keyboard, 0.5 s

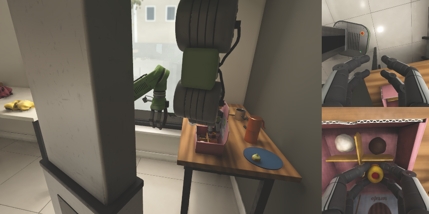R 304 460 800, 12 99 -2, 18 0 98, 19, tips 18 -18 146, 18 17 146, -18 16 147, -18 -16 146. L -1 379 746, 0 100 -1, 42 0 91, 23, tips 18 20 146, 18 -20 146, -18 -20 147, -18 20 147. Base. Camera 1308, 1 35 94, 100 -3 0

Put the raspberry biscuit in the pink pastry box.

R> f6 x15 index 0 1 1 ring 0 -2 1
